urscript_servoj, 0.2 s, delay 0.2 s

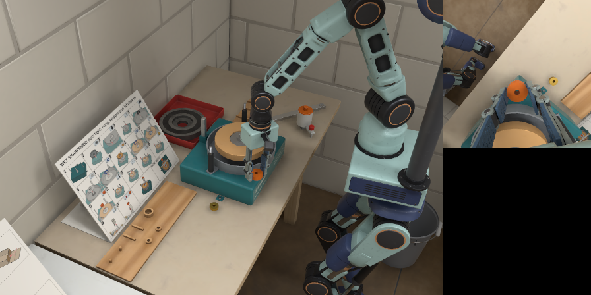R joints -40 20 -15 127 10 34 -122, 370 167 934, 1 1 -100, 66 75 1, 41. Torso joints 381. Base. Camera 90 1328 2032, 25 -72 -64, -95 -33 1
servoj([-0.6916, 0.3460, -0.2677, 2.2120, 0.1717, 0.5891, -2.1264])
rq_move(180)
set_torso([0.381])
set_base([0.000, 0.000, 0.0000])

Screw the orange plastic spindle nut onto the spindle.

servoj([-0.4377, 0.2486, -0.2589, 2.1187, 0.0904, 0.7721, -2.6299])
rq_move(197)
